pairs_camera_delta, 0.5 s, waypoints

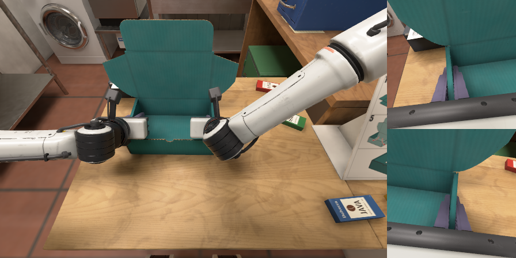R 58 -33 581, 1 -20 98, 100 2 -1, 9. L -181 -41 581, 1 -26 96, 100 1 -1, 10. Base. Head 0 52. Camera 458, 0 -62 -78

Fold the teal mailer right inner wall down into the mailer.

R: position x=-1 y=+0 z=+2 rotation rx=+0.5 ry=-0.3 rz=+0.0 grip=-3 | L: position x=+1 y=+0 z=-1 rotation rx=+0.8 ry=+0.3 rz=+0.0 grip=-1 | head pan=-0.1 tilt=+0.0
